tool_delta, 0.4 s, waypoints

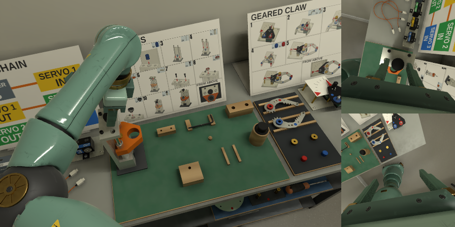R 496 311 296, 0 100 0, 100 0 2, 110. L -191 483 348, -33 94 -8, -23 0 97, 46. Base. Camera 737, -6 82 58, 100 7 0

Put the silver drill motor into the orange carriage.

R500500500500500500500 L477491449501500501506 B500500500
